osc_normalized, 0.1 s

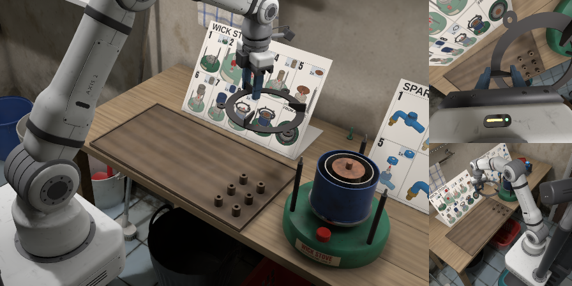R 627 -80 236, 1 2 -100, -41 -91 -2, 43. Base. Camera -295 -703 884, 63 50 -60, 64 -76 4

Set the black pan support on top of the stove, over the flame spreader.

[0.010, -0.146, 0.029, -0.004, 0.003, 0.015, 0.40, 0.000, 0.000, 0.000]
